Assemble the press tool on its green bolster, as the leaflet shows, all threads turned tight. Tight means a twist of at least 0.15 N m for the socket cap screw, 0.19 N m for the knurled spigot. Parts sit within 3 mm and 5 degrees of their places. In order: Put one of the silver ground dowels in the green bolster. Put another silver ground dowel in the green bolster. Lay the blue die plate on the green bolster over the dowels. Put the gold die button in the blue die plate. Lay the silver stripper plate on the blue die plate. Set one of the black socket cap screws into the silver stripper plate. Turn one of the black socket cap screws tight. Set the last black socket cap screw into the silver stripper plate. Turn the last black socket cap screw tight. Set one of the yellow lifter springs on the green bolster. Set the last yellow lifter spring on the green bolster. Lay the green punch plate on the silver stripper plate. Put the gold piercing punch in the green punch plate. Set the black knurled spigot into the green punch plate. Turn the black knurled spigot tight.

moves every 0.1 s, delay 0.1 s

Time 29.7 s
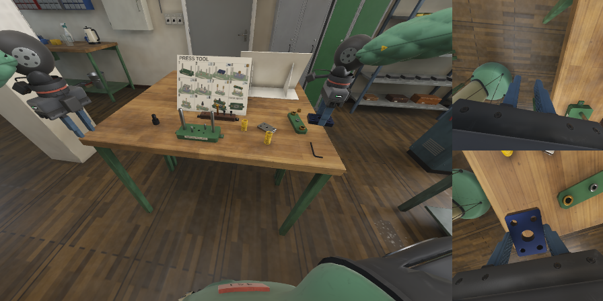C543 R592580378499600500529500596056e669483285 L389576352500600500531500595026e311539254

R520499495500507500500e516523493
R518501495500506500500e517527495
R515503495500506500500e517530497
R511504496500505499500e516532501
R507503497500504499500e515534504
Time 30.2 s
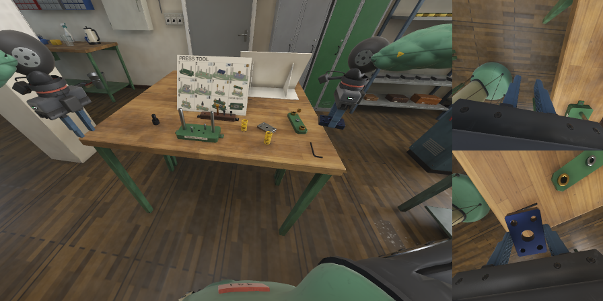C543 R602581377499600500540500592056e678496279 L389575352500600500531500595026e311539254

R505502497500503500500e513535506
R504503497500503500500e513538506
R503503498e512539508 L500499498
R501503498500502500500e511541509
R500502498500502500500e509540510
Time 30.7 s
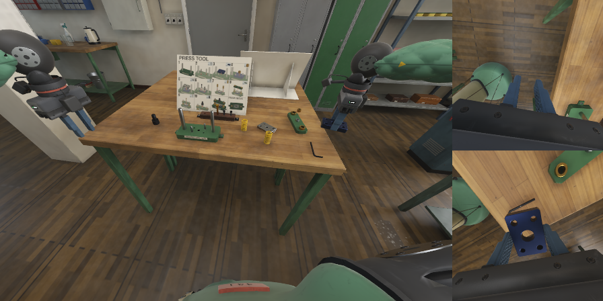C543 R605584376500600500545500589056e686515279 L389575352500600500531500595026e311538254

R500502498e507541511
R500501498e506540510
R500501498500501500500e505542510
R500500498e503542511
R501499497500501499500e502539510
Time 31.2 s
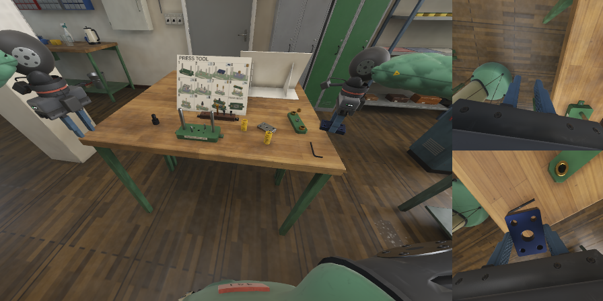C543 R605586376500600500547500588056e690536282 L389575352500600500531500595026e311538254

R502500496e501539509
R501500496e499542510 Le502499504
R500500496e497531509
R500498496e498523508
R497499498500500500500
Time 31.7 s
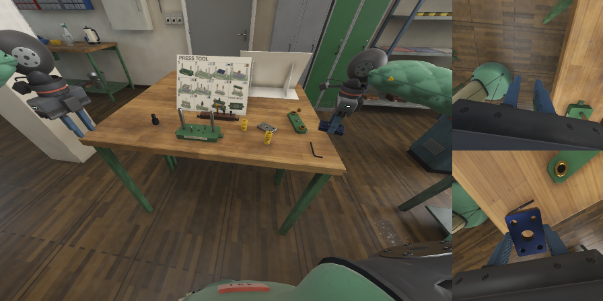C543 R605587377500600500548500588056e690552286 L389575352500600500531500595026e311538254

R497501500e498524511
R496502500e498520509
R496500500501501500500e497514510
R494502500e496519512
R493501501e496520513
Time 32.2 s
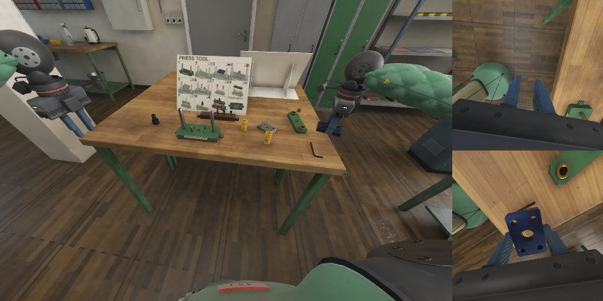C543 R603589377500600500548500588056e690556288 L389575352500600500531500595026e311538254

R492502501e494519516
R491501502500499500500e495518515
R489501502e493517518
R487501503e492516520
R486501503500499500500e491516521
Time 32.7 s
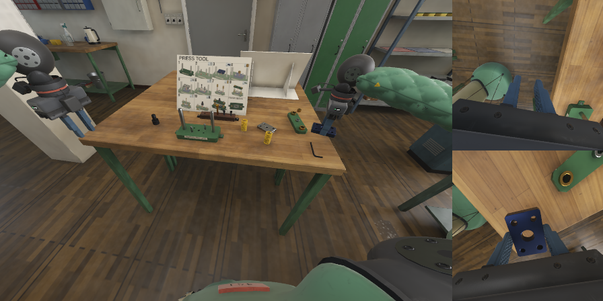C543 R599592379500600500548500588056e688561293 L389575352500600500531500595026e311538254

R485500504500498500500e492515520
R484500504e491513521
R482499504500498500500e489511524
R481498505500498500500e489511524
R480497505501497500500e487510525
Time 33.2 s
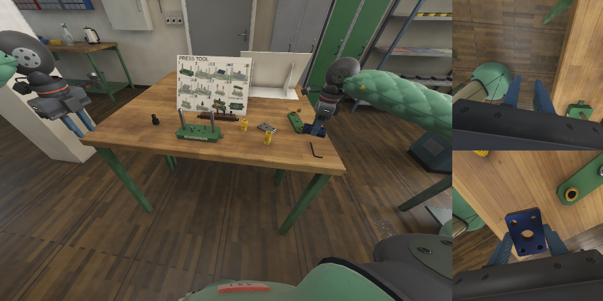C543 R591593381500600500545500589056e685566301 L389576352500600500531500595026e311538254

R478497505501497500500e488508525
R477495505500497500500e487507527
R477493505500497500500e485505528
R475493505500497500500e485503528
R474493504500496500500e484502528
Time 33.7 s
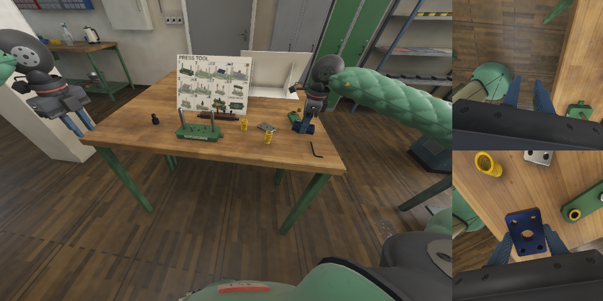C543 R581592384500600500541500591056e679568312 L389575352500600500531500595026e311538254

R474492504500496500500e482501529
R475490504500496500500e482498528
R474490504501496500500e483497527
R475488504501496501500e482495526
R474488504500496501500e482493526
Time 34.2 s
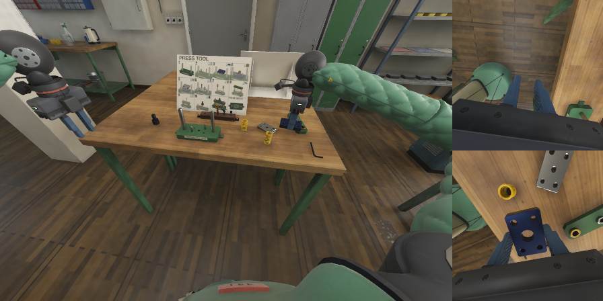C543 R568590387500600500534500594056e672567324 L389575352500600500531500595026e311538254

R475487503500496500500e481492526
R476487502500496500500e482491524
R476486501500496500500e481492524
R477486501500497500500e482489522
R477486501500497500500e483489521
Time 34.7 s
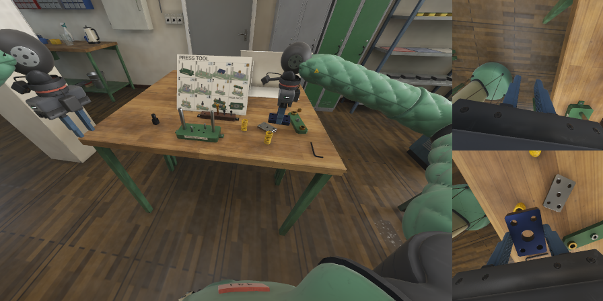C543 R555585389500600500528500596056e665562335 L389575352500600500531500595026e312538254

R478485501501497500500e483488520 Le501500505
R480487500500497500500e483490518 Le501502505
R481485500500497500500e483487518
R482486500500497500500e485488515 Le501501505
R483486499e486487514
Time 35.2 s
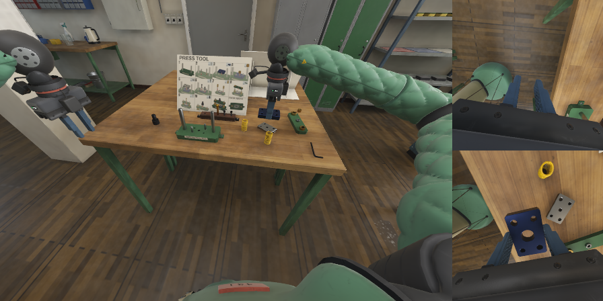C543 R544579390500600500522500597056e657556343 L389576352500600500531500595026e312538254

R484486499500498500500e487488513
R486487499500498500500e487489512
R487488498500498500500e486491512
R488488498e489491510
R489489499501499500500e490492509
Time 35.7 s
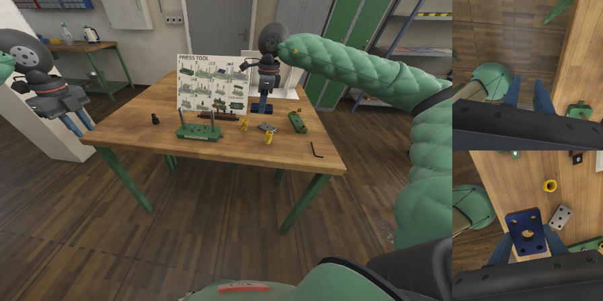C543 R536574390500600500519500598056e651549349 L389575352500600500531500595026e312538253

R490489499500498500500e489491509
R492490498e490493508
R493490498500499501500e492493506
R494492498e492496506
R495493499e494496505
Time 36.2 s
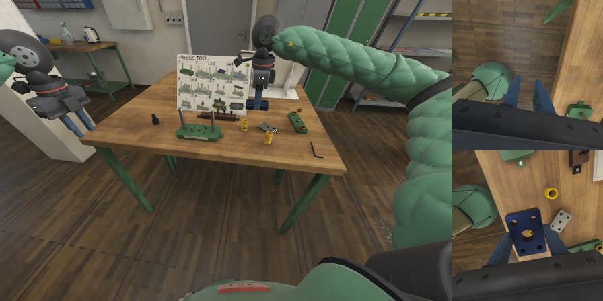C543 R531570389500600500517500599056e648544351 L389576352500600500531500595026e312538253

R497494499
R498495499
R499496499500499500500
hold
hold
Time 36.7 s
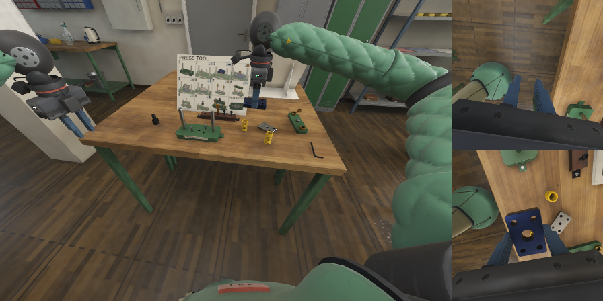C543 R529568389500600500516500599056e646542352 L389576352500600500531500595026e312538253

hold
hold
R491496504
R479496510
R465496516
R457496519e457496529
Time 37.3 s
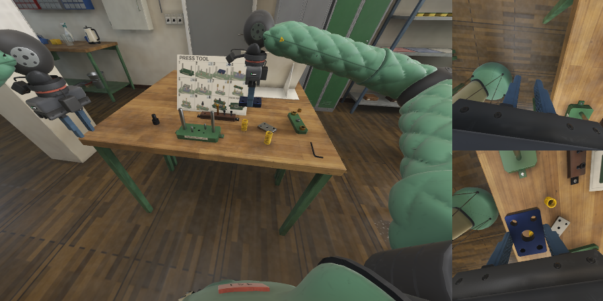C543 R523568392500600499516501599056e642542355 L389575352500600500531500595026e311538254

R452495519e453493529
R450494518
R450494514501500500500
R448494511
R448495507
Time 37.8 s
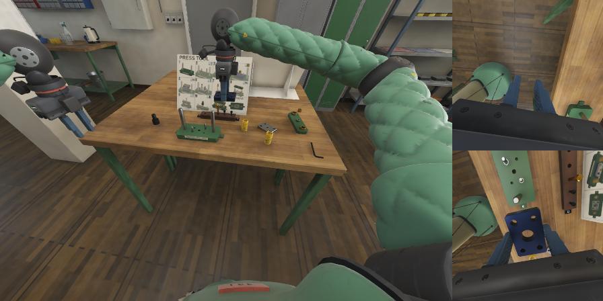C543 R498567402500600500516500599056e620539369 L389576351500600500531500595026e312538253

R449498502
R454510498
R460524497e461510513
R471537497e471518510
R481545498e481522507
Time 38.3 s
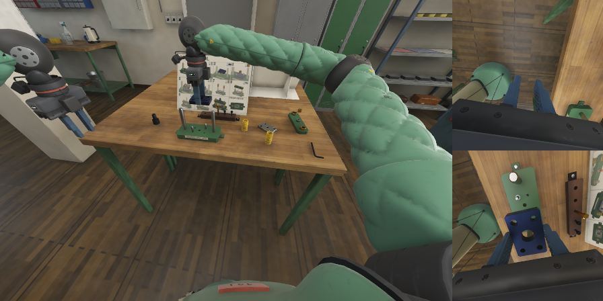C543 R474574403500600500516500599056e598539377 L390576351500600500531500595026e313538253

R491548498
R496547498
R499537499
R500526499
R501511499
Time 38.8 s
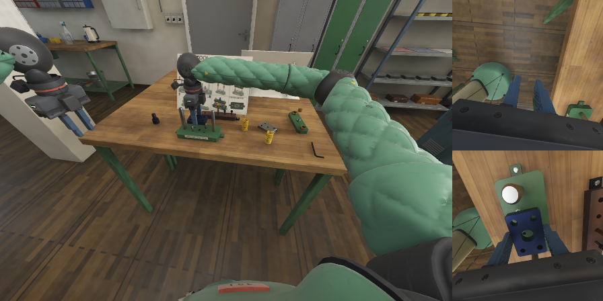C543 R470596402500600500516500599056e594550379 L390575351500600500531500595026e312538253

R501503498
hold
hold
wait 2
R502497500
hold
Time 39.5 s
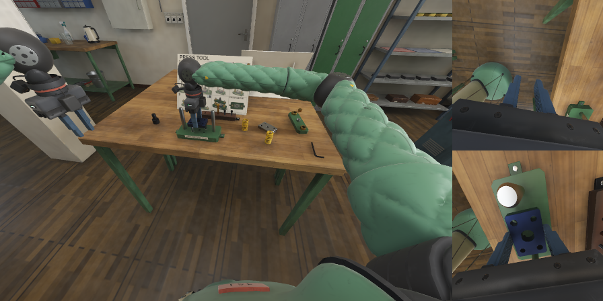C543 R470599402500600500516500599056e594552379 L390575351500600500531500595026e312538253

R502497500
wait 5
R501498499
R501499499
R502500499
R502500499
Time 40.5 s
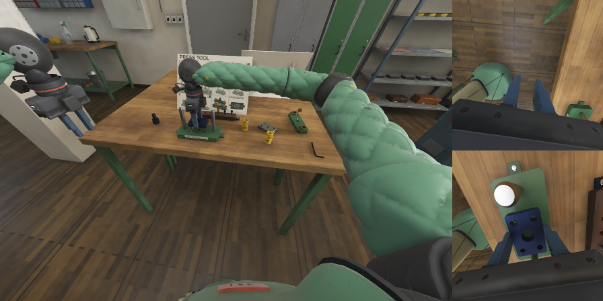C543 R470599402500600500516500599056e594552379 L390575351500600500531500595026e312538253

R501500499
R501500499
hold
hold
hold
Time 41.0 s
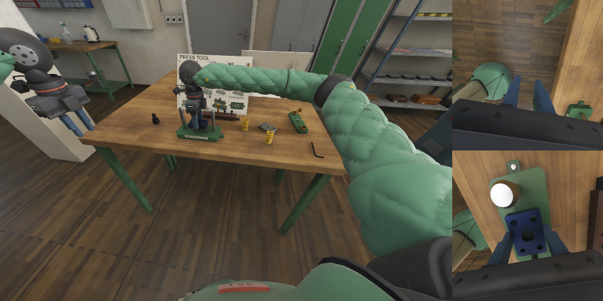C543 R470601402500600500516500599056e594553379 L390575351500600500531500595026e312538253

R501502499
R501508499
R501511499
R501511499
R501508499
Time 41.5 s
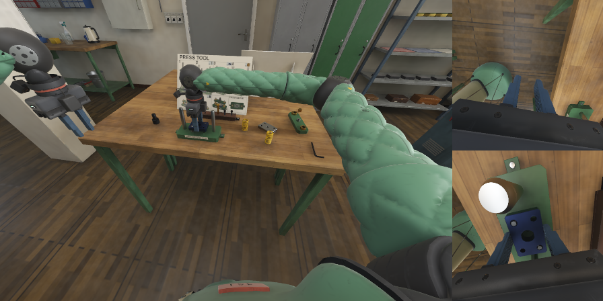C543 R470605402500600500516500599056e594554379 L390575351500600500531500595026e312538253

R501504499
R501500499
hold
hold
R501499499500500499518
hold
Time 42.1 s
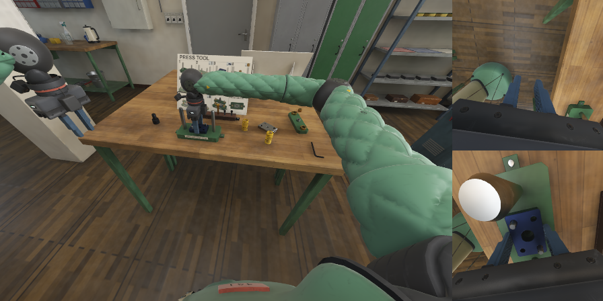C543 R470607402500600500516500599056e595556379 L390575351500600500531500595026e312538253

hold
hold
R502492500
R502481500
R505466503
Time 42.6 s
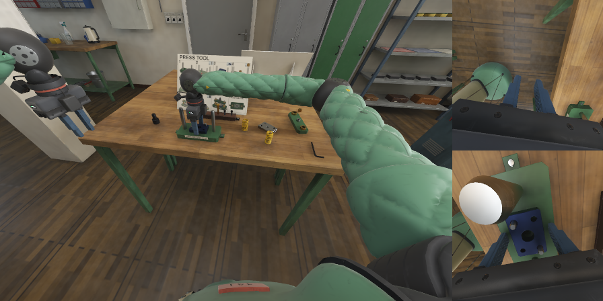C543 R470607402501600500516500599074e594556379 L390575352500600500531500595026e312538253

R510456508500501500500
R519457518500503500500
R528465528500504500500
R536480534500504500500e516491495
R540491538500505500500
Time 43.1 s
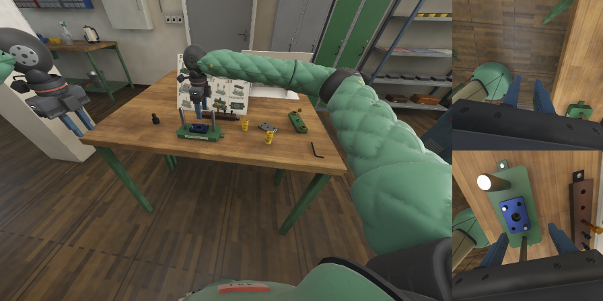C543 R477589410501600500519500598074e599548378 L390575352500600500531500595026e313538254

R543500536500505500500
R546504533500506500500
R550504529501506500500
R551504524501505500500
R553503522500505500500
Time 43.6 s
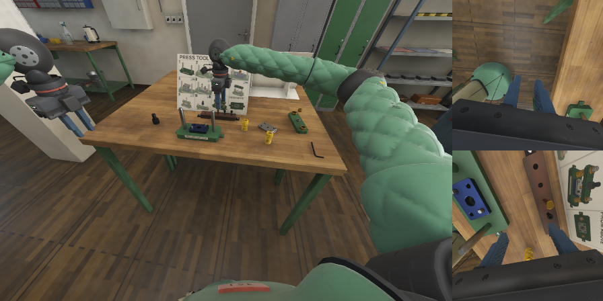C543 R499588427500600500528500596074e612547373 L390575351500600500531500595026e312538253

R554504521500505500500
R554504520500506500500e526503487
R554504518501506500500
R555503516500506500500
R555504515500505500500
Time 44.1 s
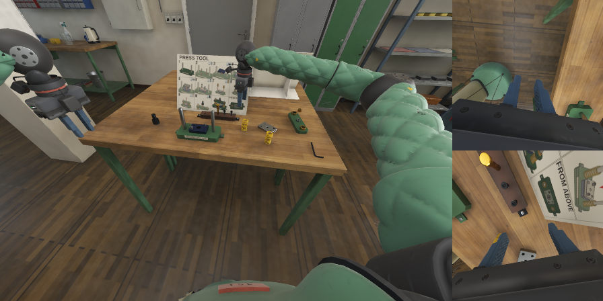C543 R526591439500600500537500593074e628549365 L389575351500600500531500595026e312538253

R557504515500505500500
R556505513500505500500
R556505513500506500500
R556504513500506500500e518503487
R555503512501505500500e516501488 Le501499505
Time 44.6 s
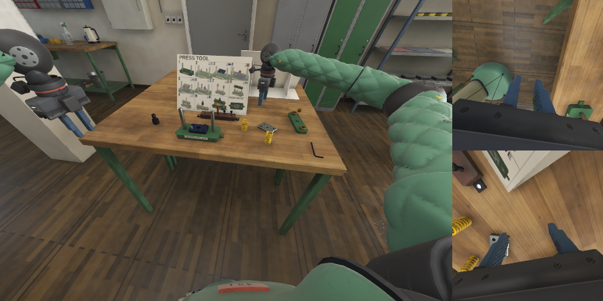C543 R554594446500600499546501589074e642552356 L389575352500600500531500595026e312538253

R556503513501505499500e514501489
R556505512500506499500e513504488
R554502512500506500500
R554504512500505500500
R556503513500505500500
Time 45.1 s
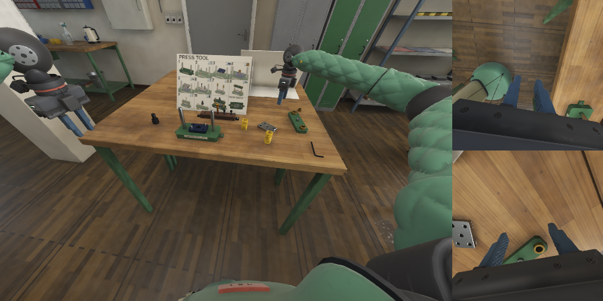C543 R581596453500600500554500584074e652551348 L389574352500600500531500595026e312538253

R553506511500505500500
R553508511501506499500
R545509509501505499500
R531510507500503500500
R517508504 L499499499
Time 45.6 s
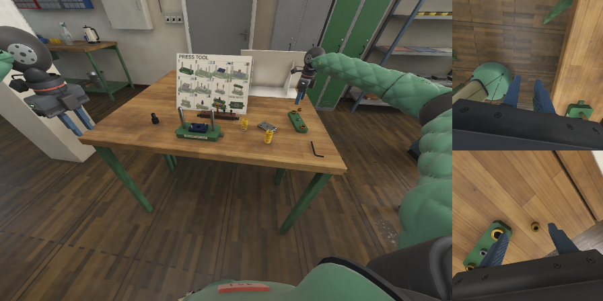C543 R608600460500600500562500578074e657553342 L389574352500600500531500595026e311538253

R506503501
hold
R500497498
hold
hold
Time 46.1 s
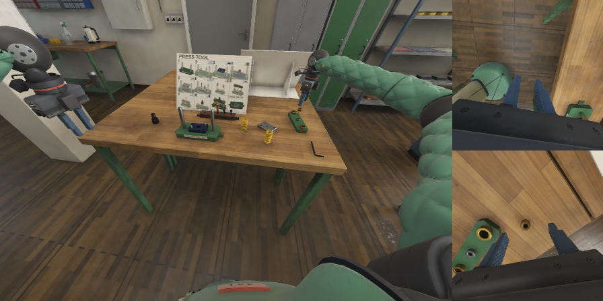C543 R613602461500600499563501578074e658554342 L389574352500600500531500595026e311538253

hold
R497498499
hold
hold
hold
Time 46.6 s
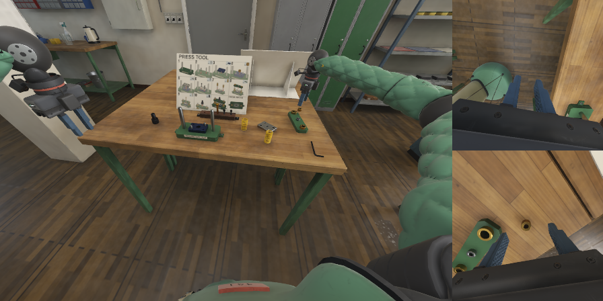C543 R613602461500600500563501578074e658554342 L389574352500600500531500595026e311538253

R499498498501500500468
hold
hold
hold
R499501498
R499510497
